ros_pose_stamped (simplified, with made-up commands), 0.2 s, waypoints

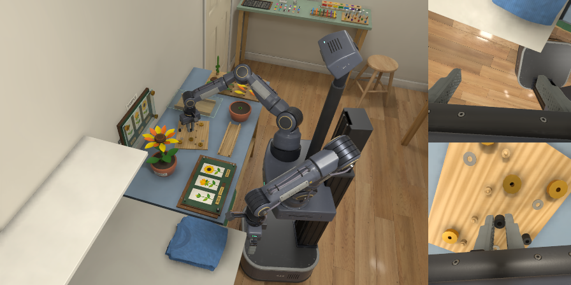R 583 -326 48, 0 0 -100, 84 54 0, 15. L 282 441 254, 0 0 -100, 0 -100 0, 110. Base. Camera 418 1011 1335, 1 -69 -72, -100 -4 2
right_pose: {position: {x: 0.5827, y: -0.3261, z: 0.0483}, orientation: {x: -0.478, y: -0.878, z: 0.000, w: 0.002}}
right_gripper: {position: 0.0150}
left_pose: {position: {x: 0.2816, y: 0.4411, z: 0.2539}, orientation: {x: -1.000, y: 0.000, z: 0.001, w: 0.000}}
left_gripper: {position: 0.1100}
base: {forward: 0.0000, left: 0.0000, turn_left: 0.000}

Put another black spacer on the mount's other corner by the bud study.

right_pose: {position: {x: 0.5725, y: -0.2933, z: 0.0755}, orientation: {x: -0.504, y: -0.864, z: 0.001, w: 0.002}}
right_gripper: {position: 0.0083}
left_pose: {position: {x: 0.2816, y: 0.4410, z: 0.2539}, orientation: {x: -1.000, y: 0.000, z: 0.001, w: 0.000}}
